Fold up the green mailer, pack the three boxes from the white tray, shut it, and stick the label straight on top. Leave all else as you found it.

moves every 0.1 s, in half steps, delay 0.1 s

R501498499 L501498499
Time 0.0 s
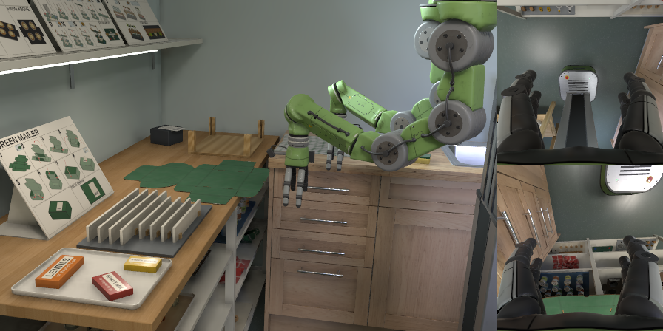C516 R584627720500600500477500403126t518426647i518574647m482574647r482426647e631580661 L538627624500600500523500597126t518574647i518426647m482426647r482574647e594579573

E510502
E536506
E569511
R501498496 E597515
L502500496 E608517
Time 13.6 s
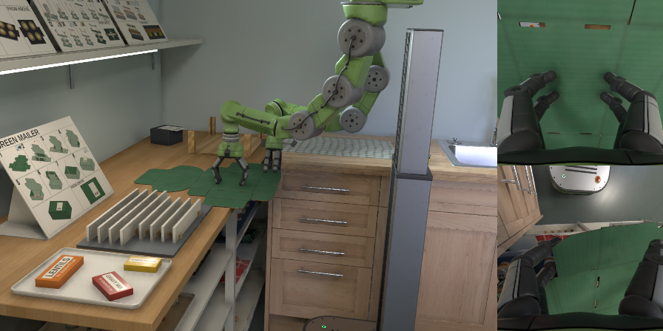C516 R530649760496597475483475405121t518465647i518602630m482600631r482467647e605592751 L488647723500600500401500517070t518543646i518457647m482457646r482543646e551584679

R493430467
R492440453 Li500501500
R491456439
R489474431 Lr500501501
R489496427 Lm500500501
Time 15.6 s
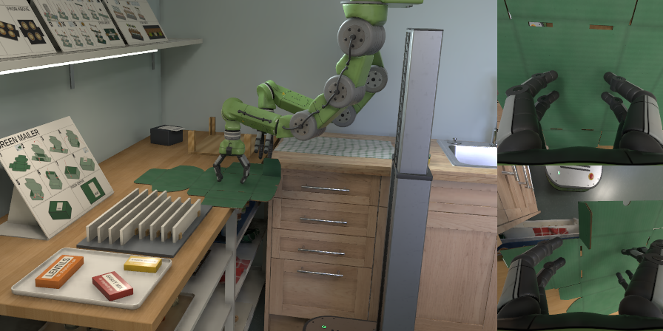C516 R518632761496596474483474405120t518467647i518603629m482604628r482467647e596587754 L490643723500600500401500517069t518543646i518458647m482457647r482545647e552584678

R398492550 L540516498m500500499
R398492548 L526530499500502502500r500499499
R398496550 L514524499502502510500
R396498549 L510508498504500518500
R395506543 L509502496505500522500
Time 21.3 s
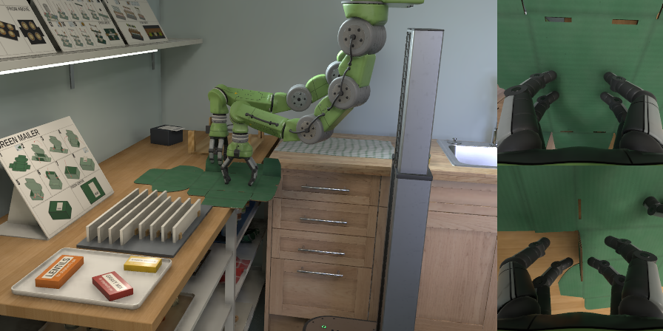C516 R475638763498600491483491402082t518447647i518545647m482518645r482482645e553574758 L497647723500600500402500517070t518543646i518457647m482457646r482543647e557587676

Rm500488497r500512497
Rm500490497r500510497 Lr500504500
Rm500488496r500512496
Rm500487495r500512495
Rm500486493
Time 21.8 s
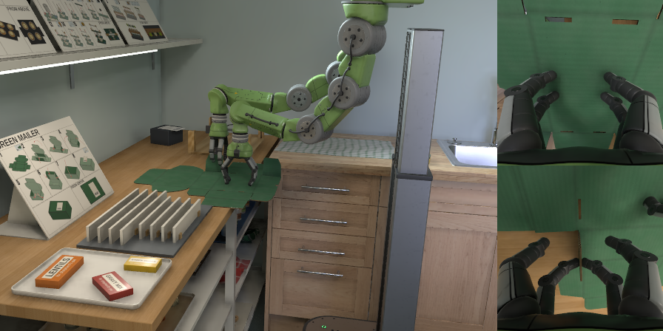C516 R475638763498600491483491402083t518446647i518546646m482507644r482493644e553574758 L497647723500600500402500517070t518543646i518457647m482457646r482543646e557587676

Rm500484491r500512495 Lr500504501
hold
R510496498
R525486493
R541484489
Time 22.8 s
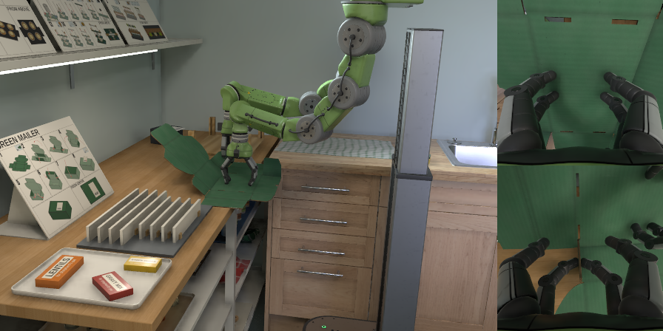C516 R489635760497600492483491402083t518446647i518546646m482506643r482492644e567581756 L497647723500600500402500518070t518543646i518456647m482457647r482543646e557587676

R546528484 Lr500505501
R541534483
R535540482 Lr500506501
R527546484501500496500 Lm500501501
R517550486503500497500 L512502498502498508500
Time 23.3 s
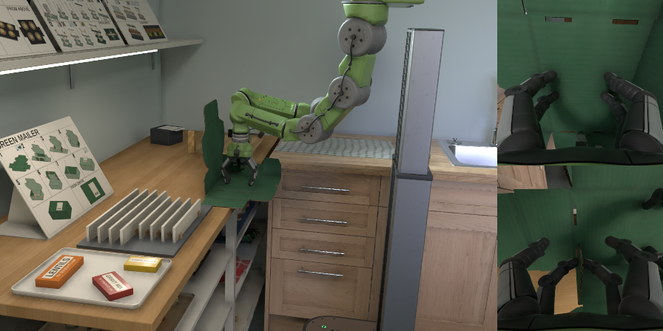C516 R498641756497600492482492402083t518446647i518546646m482505642r482491644e575585754 L497647723500600500402500518070t518543646i518457647m482457647r482543647e557587676

R508554490507500496500 L529474500508500521500e557528468
R505550493507498496500m500491498 L557458506513500532500i500502500r500499500e587536449
R505530493m500490498e495498497 L588464512514502536500i500498499m500499499r500496499e603536435
Rt499499500m500491499 L609482514513502534500i500496499r500495499
Rt499497501m500490497 L612492517515502532500
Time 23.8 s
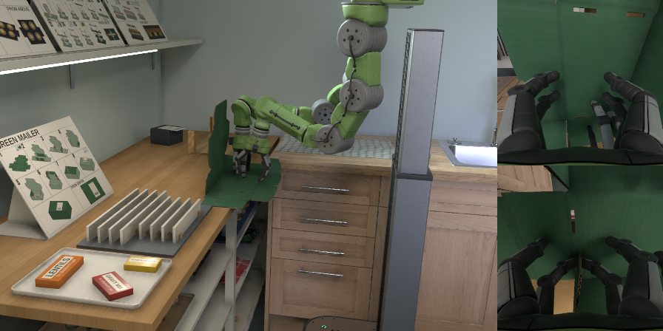C516 R498647755498600498482498402084t519445646i518545646m482504643r482490644e576587752 L513640725475596510405474517067t518543646i518460647m482458647r482544647e578594663

Rt499496502i500502501m500488496 L599506516515502532500m500499500
Rt499497502m500486493 L583530513513502530500
L539548510509500525500
R506528501495498497500 L480550512505500515500
Rt500505498i500500499m500494495 L453522512504500507500
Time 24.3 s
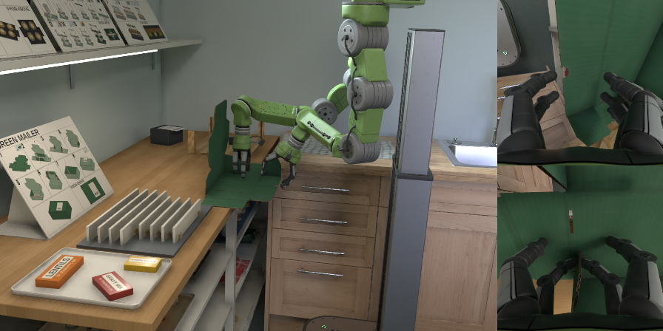C516 R498647754498600499482499402087t518443648i518546647m482503643r482489645e576586752 L529646728454587518414452515070t518543646i518457646m482457647r482543647e588596648

Rt500505496m500493494 L469478507
Rt500505496m500491494 L484446503
Rt500503498i500498500m500485491 L482436504
Rt500501502i500496502m500486493 L471440506m500505500
Rt500505505i500494503 L458446507500500500500
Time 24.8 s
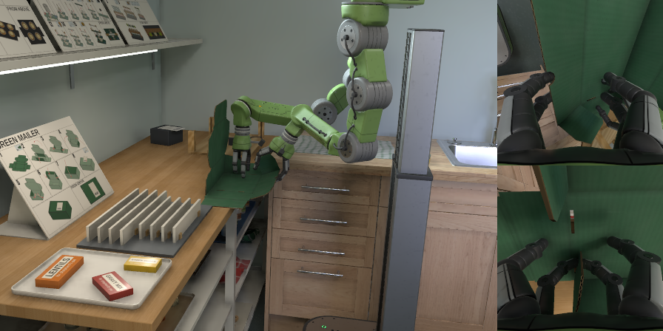C516 R498647755498600497483497402086t519445643i518548645m482504641r482491644e576587752 L521638730453586519415450514071t518543646i518456647m482453647r482543647e587596650

R508522498498500492500t500501504i500498502m500493499 L447456509m500507499
R506524499498500480500t500504504i500497502m500490498 L439468511i500504500
R506524501496498472500t500501503i500497500 L443480512i500505500m500508499
R506520501495498468500t500499502m500488496 L461490508m500508500
R508520498495500475500t500497500i500497499m500486493 L478496505i500506500
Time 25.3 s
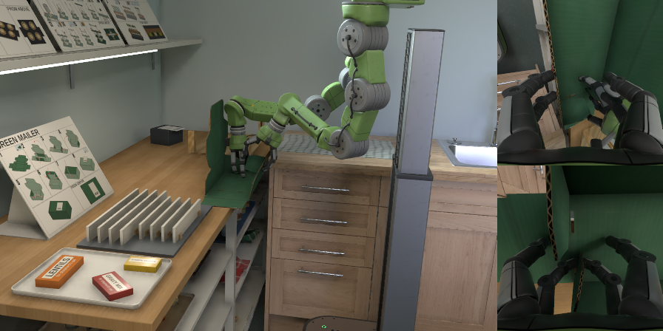C516 R498647755511599497483499402083t518446649i518545647m482505643r482492643e569583753 L509630732453586519414450514073t518543646i518454646m482456646r482543647e582595659

R510520498497500484500t500498498i500501499m500485491
L494500501i500506500m500506500
hold
Li500505501m500505501
Lm500504501
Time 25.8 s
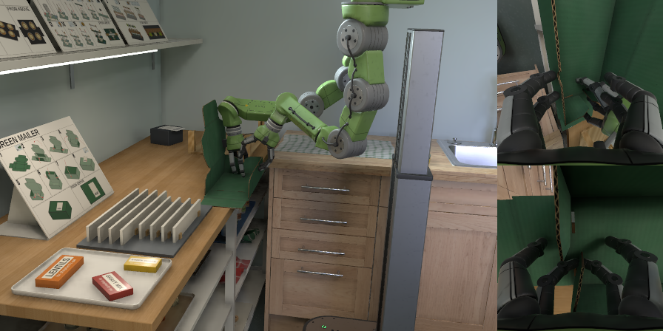C516 R498647755518598496482499402085t518444647i518545646m482505642r482492642e563580753 L508630732453586519414450515070t518543646i518457646m482458646r482543647e581595660

Rt500525499i500486500m500488496
Rt500528501i500489502 Li500504500m500503500
Rt500530499i500482498 Lm500502500
Rt500524497i500482496m500487495
Rt500524496i500482496
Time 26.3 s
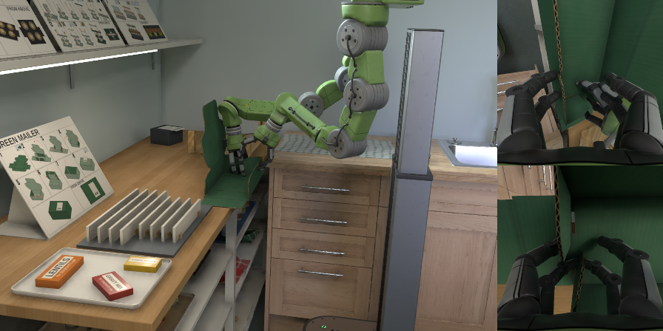C516 R498647755518598496482499402040t518474647i518530646m482505643r482492643e563580753 L508630732453586519414450515069t518543646i518458647m482459647r482543647e581595660

Rt500522495i500483495m500486494 Lm500501500
Rt500518495i500484494m500486493 Li500503499
Ri500485494
Lm500501500
Rt500510496i500485493m500489496 Lm500500499
Rt501513493i500486493m500487495 Li500503500
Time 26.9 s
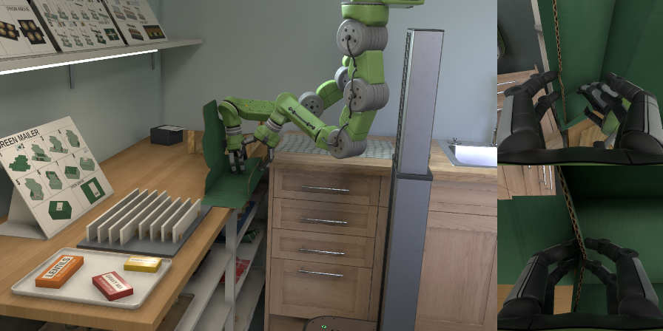C516 R498647755518598496482499402000t518497643i518512641m482505642r482492642e563580753 L508630732453586519414450515070t518543646i518457646m482458647r482543647e581595660

hold
Rm500486494
R512522498498500500500 Lm500500501
R514522497500500510500m500486493
R514524497502500518500 L512490487503488497500m500500501
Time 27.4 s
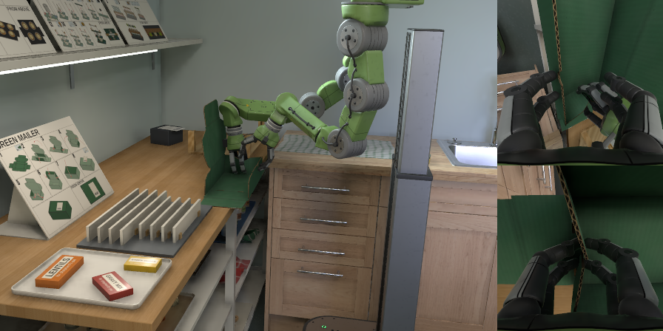C516 R498647755515599496482499402000t519499643i518513641m482506642r482492643e564581753 L508630732453586519415450514070t518543646i518457646m482457646r482543647e581595660

R514524499504500520500 L537474463510466492500
R514524499503500516500 L551468434516448486500i500500501
L542476407517442484500i500498500
R512522498m500489496 L528484392515442483500
Rm500487494 L522488389515444483500i500498500
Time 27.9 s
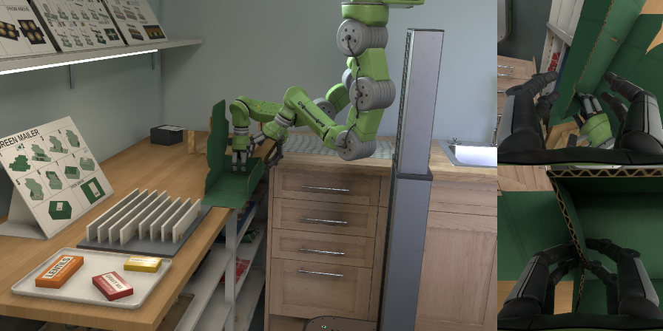C516 R498647755501600499483499402000t519500642i518513640m482506643r482492644e574586752 L516624717456589512412459477069t518543646i518458647m482457647r482543647e586594653

Rm500486494 L520490390513442483500
Rm500485492 L516498390510442481500
Rm500484491 L504510393505440476500
L490526396499438474500
L481536400494436471500
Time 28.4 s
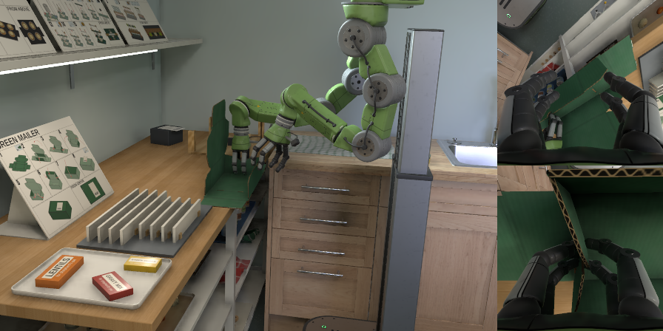C516 R498647755501600498483499402000t519500642i518513640m482505643r482492644e574586752 L519624688468595501430478432070t518543646i518457647m482457647r482543647e597592645

L477540399492436471500
L477538399492436471500
L477540399491436469500
L480532416493446475500
L488520445495466485500
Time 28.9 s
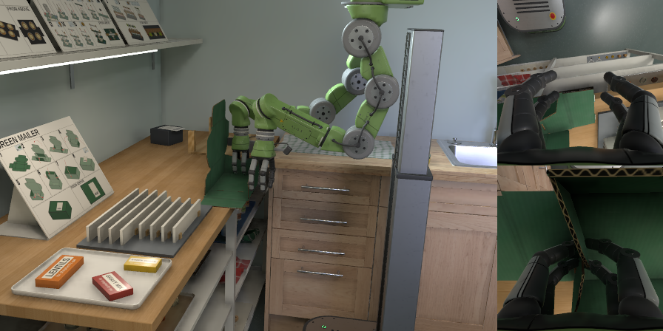C516 R498647755501600498483499402000t519500642i518513640m482505643r482492644e574586752 L514634662498599486473486405070t518543646i518457647m482457647r482543647e589592653

L497510474496484493500
hold
hold
hold
hold
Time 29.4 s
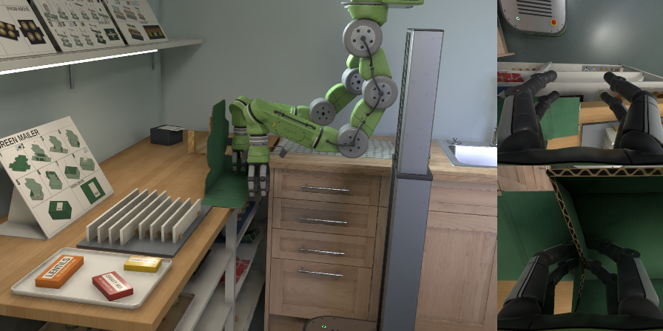C516 R498647755501600498483499402000t519500642i518513640m482505643r482492644e574586752 L513636657505599485482486403070t518543646i518457647m482457647r482543647e584592655

L500500500
L498500500
L498502500
hold
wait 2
Lt500480500i500486499m500485499r500486500
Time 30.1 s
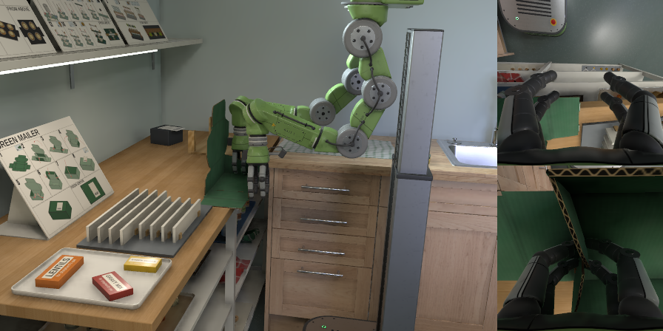C516 R498647755501600498483499402000t519500642i518513640m482505643r482492644e574586752 L513636657505599485482486403070t518543646i518457647m482457647r482543647e584592655

Lt500480501i500486500m500486500r500488501
Lt500470493i500482498m500482498r500482498
Lt500471490i500482496m500482496r500482496
Lt500473489i500482495m500482495r500483496
Lt500479490i500482494m500482494r500483494
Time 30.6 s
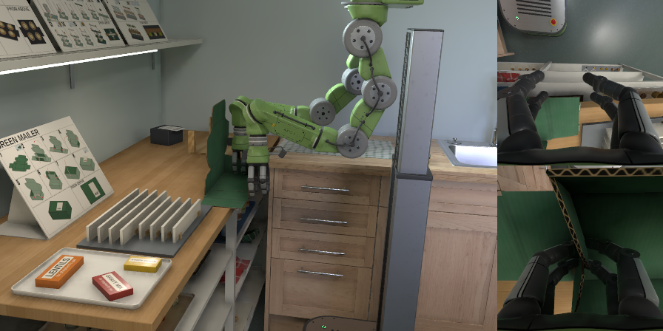C516 R498647755501600498483499402000t519500642i518513640m482505643r482492644e574586752 L513636657505599485482486403055t518506640i518435645m482436645r482522644e584592655

Lt500482491i500486495m500486495r500484493
Li500490497m500489497r500484493
Li500493498m500492498r500485492
Li500494498m500493498r500486491
Li500494498m500493497r500487490
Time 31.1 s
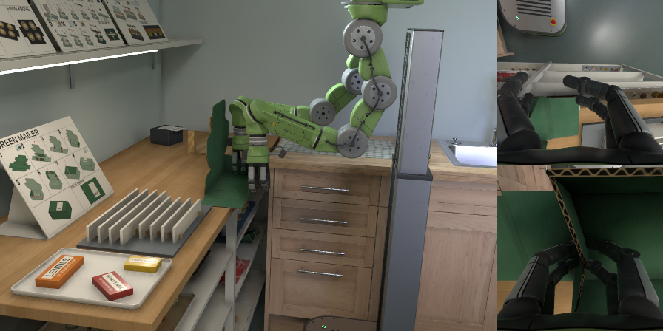C516 R498647755501600498483499402000t519500642i518513640m482505643r482492644e574586752 L513636657505599485482486403052t518484629i518417639m482416639r482498635e584592655

Li500494498m500493497r500487490
Li500494498m500493497r500488489
Li500494497m500494497r500489488
L496500501500500502500t500499498i500494497m500494497r500493490
L472506502502502508500t500499497i500494496m500494496r500496491
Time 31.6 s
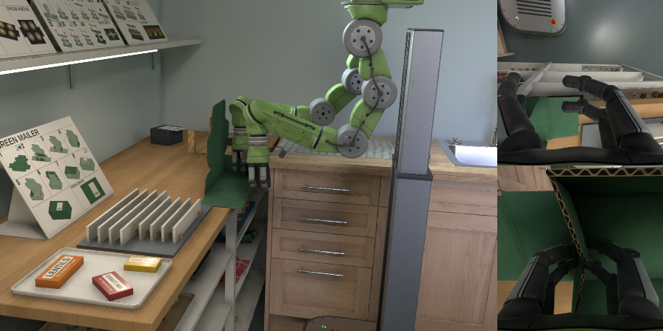C516 R498647755501600498483499402000t519500642i518513640m482505643r482492644e574586752 L513636657505599485482486403061t518484629i518408635m482406635r482480618e584592655

L446510505503504514500t500499497i500495497m500494496r500498493
L433508514502504512500t500499497i500495497m500494496r500499494
L434502526t500499497i500496497m500495496r500499494
L444500543t500499497i500495497m500494495r500500494
L455498557t500499496m500493493r500500494
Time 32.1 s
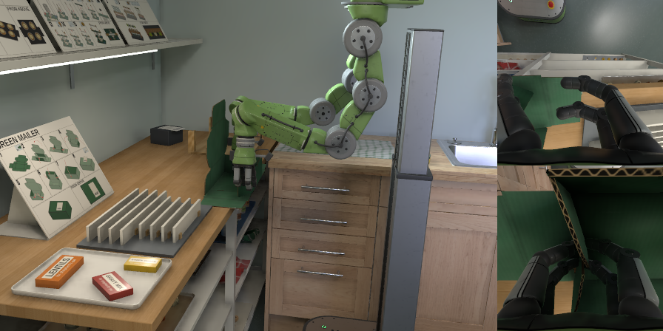C516 R498647755501600499483499402000t519500642i518513640m482505643r482492644e574586752 L498638661498599486481486403067t518482624i518400631m482398630r482477608e575593656

L462498563m500493493r500500494
L467498566t500500497m500496496r500501495
L482498569t500500498m500497497r500501495
L503498573t500500498i500498498r500501496
Rm500493498 L531502571i500490491
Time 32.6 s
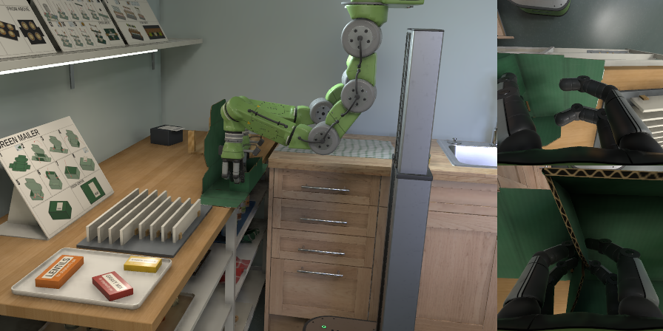C516 R498647755501600499482499402000t519499642i518513640m482504642r482489644e574586752 L490637676497599486481485403059t518482620i518407637m482406636r482478599e564591661

Rm500490496 L550504563t500500499i500486489
Rm500488495 L542506546t500500499i500484488m500484488
R505524497498500498500m500486493 L514500519t500500499i500484488m500490491
Rm500485492 L481490490t500500498i500486487m500498498
Rm500484491 L456480468m500501500
